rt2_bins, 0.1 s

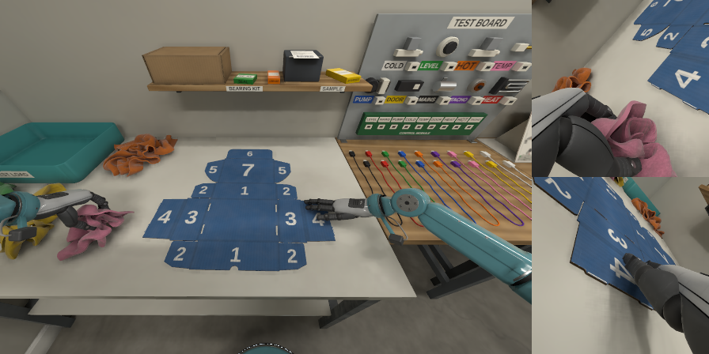R 504 -225 771, 13 12 -98, 42 89 17, 30, tips 55 104 74, 27 143 97, 5 154 101. L 449 463 864, 1 -1 -100, -99 17 -1, 22, tips 16 -29 124, 21 -66 125, 4 -66 125. Base. Head 0 44. Camera 182 1 1287, 72 0 -69, 0 -100 0

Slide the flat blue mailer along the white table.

0 128 128 128 128 128 128 214 128 128 128 128 128 128 128 128 128 128 128 121 128 128 128 236 128 128 128 128 128 128 128 128 128 128 128 128 128 128
